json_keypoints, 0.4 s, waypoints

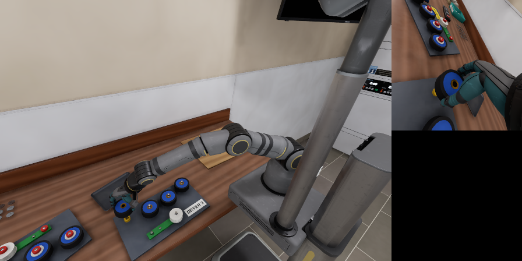R 337 582 923, 1 0 -100, 74 67 1, 65, tips 12 1 105, 18 79 106, 4 78 105. Base. Camera -183 633 1540, 69 -51 -51, -58 -81 3
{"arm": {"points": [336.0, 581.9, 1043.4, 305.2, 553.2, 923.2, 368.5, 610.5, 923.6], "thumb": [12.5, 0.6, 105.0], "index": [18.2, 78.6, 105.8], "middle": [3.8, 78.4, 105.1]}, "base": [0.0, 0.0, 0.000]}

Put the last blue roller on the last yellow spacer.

{"arm": {"points": [335.7, 581.2, 1016.6, 310.3, 557.4, 896.5, 362.7, 604.9, 896.8], "thumb": [13.5, 15.2, 105.9], "index": [17.6, 68.1, 106.5], "middle": [4.1, 73.8, 104.7]}, "base": [-0.1, 0.0, 0.000]}
